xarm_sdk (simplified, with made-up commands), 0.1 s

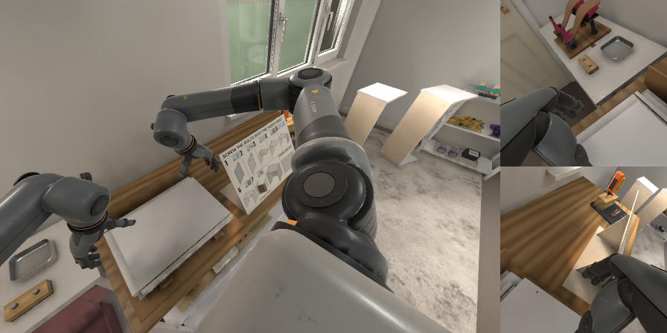R 507 -270 1002, 12 24 -96, -9 -96 -25, 96, tips 17 -13 122, 29 106 123, 6 107 125, -18 107 121. L 530 33 962, 10 -34 -94, -22 -92 31, 96, tips 17 13 122, 29 -106 123, 6 -107 125, -18 -107 121. Base. Head -53 46. Camera 98 -36 1465, 42 -56 -71, -80 -60 1
right.set_servo_cartesian([507.5, -270.5, 1002.0, -165.2, -5.2, -6.5])
right.set_gripper_position(850)
right.move_thumb(16.9, -12.7, 121.9)
right.move_index(29.1, 106.0, 123.5)
right.move_middle(5.6, 107.0, 124.6)
right.move_ring(-18.0, 106.8, 121.1)
left.set_servo_cartesian([529.7, 32.7, 962.2, 161.5, -9.6, -10.1])
left.set_gripper_position(850)
left.move_thumb(16.9, 12.6, 122.0)
left.move_index(29.1, -106.0, 123.5)
left.move_middle(5.6, -106.9, 124.6)
left.move_ring(-18.0, -107.0, 121.0)
base.move(0.0, 0.0, 0.0)
head.move(-52.9, 46.5)

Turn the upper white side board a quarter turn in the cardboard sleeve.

right.set_servo_cartesian([506.4, -263.9, 950.9, -165.1, -2.0, -6.0])
right.move_thumb(16.8, -12.7, 121.9)
right.move_index(29.1, 105.9, 123.5)
left.set_servo_cartesian([536.8, 20.9, 930.6, 164.0, -3.3, -8.4])
left.move_index(29.1, -105.9, 123.5)
head.move(-52.8, 46.5)
